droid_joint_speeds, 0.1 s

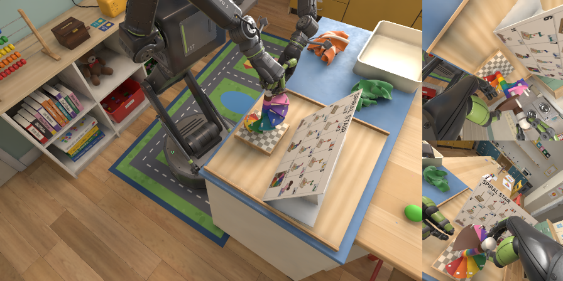R joints 157 -7 -141 116 103 -22 90, 420 31 1041, 0 0 -100, 97 24 0, 24, tips 14 27 124, 24 66 126, 7 66 125, -10 42 56, -22 42 51. L joints 106 74 -122 123 132 -36 117, 385 131 985, 14 -99 0, 0 0 100, 29, tips 15 -25 125, 24 -69 126, 6 -69 125, -10 -40 66, -21 -39 60. Torso joints 394. Base. Camera 786 -518 1713, -43 33 -84, 67 74 -6

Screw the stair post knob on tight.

[-0.46, -0.15, 0.55, -0.54, 0.37, -1.77, 1.44, 0.90, 0.000, 0.000, 0.000, 0.000, 0.000, 0.000, 0.000, 0.000, 0.000, 0.000, 0.000, 0.000, 0.000, 0.000, 0.000, -0.03, 0.00, 0.00, -0.01, 0.01, 0.01, -0.04, 0.70, 0.000, 0.000, 0.000, 0.000, 0.000, 0.000, 0.000, 0.000, 0.000, 0.000, 0.000, 0.000, 0.000, 0.000, 0.000, 0.010, 0.000, 0.000, 0.00]
